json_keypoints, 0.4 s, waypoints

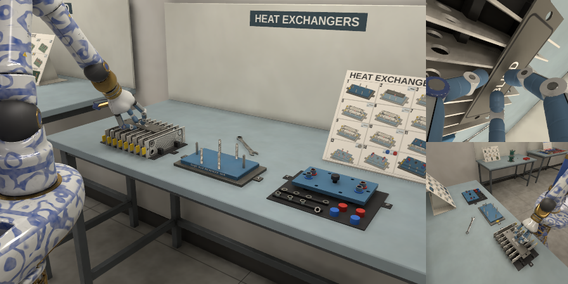R 521 -86 80, 54 -22 -81, 75 -31 58, 21, tips 0 -20 146, 16 9 147, -16 9 146. Base. Camera -675 -660 496, 91 23 -35, 24 -97 -1
{"arm": {"points": [456.8, -59.6, 177.5, 505.6, -79.4, 67.7, 536.8, -92.4, 91.7], "thumb": [0.0, -19.9, 146.4], "index": [15.8, 8.9, 146.6], "middle": [-15.7, 9.0, 146.5]}, "base": [0.0, 0.0, 0.000]}

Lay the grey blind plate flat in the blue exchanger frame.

{"arm": {"points": [476.2, -67.6, 185.7, 495.2, -75.2, 61.3, 558.8, -101.7, 96.7], "thumb": [0.0, -38.6, 146.4], "index": [33.5, 19.6, 146.5], "middle": [-33.8, 19.7, 146.4]}}
